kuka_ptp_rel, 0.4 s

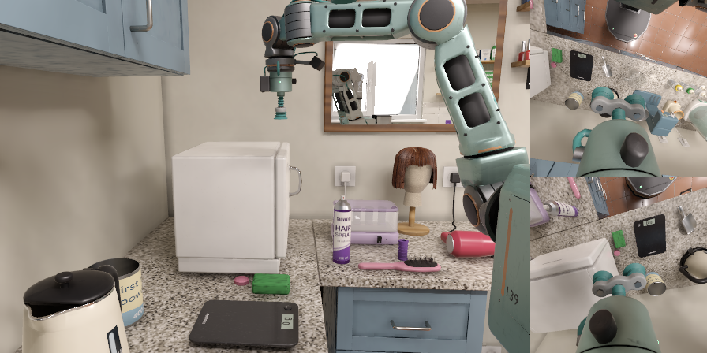R joints 165 6 -17 78 33 -84 -51, 483 -443 441, 0 -3 -100, 0 100 -3, 40. L joints 165 -7 44 50 -13 -115 56, 388 -19 602, 0 0 -100, 0 100 0, 40. Torso joints 691. Camera 446 501 474, 8 -98 -18, -100 -8 -1

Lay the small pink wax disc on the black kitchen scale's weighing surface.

R: PTP_REL {A1 -4.78, A2 5.72, A3 9.72, A4 7.21, A5 3.23, A6 15.26, A7 6.02}
L: PTP_REL {A1 -0.09, A2 -0.10, A3 0.04, A4 -0.31, A5 0.06, A6 -0.19, A7 -0.02}
